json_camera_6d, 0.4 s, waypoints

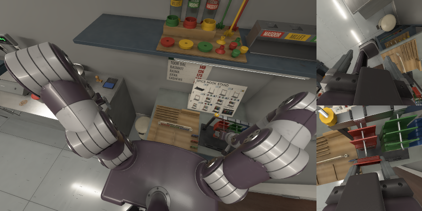R 421 195 766, 14 10 98, 95 28 -17, 62. L -336 33 680, -1 53 85, 81 -49 31, 94. Base. Camera 985, 0 -53 -85
{"right": {"position": [0.421, 0.195, 0.766], "rotation": [0.288, -0.956, 0.052, 0.947, 0.276, -0.166], "gripper": 0.062}, "left": {"position": [-0.336, 0.033, 0.680], "rotation": [-0.585, -0.691, 0.425, 0.811, -0.494, 0.314], "gripper": 0.094}, "base": [0.000, 0.000, 0.000]}

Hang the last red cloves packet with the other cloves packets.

{"right": {"position": [0.422, 0.187, 0.766], "rotation": [0.280, -0.959, 0.045, 0.950, 0.270, -0.159], "gripper": 0.057}, "left": {"position": [-0.336, 0.034, 0.680], "rotation": [-0.585, -0.690, 0.425, 0.811, -0.495, 0.313], "gripper": 0.094}, "base": [0.000, 0.000, 0.000]}
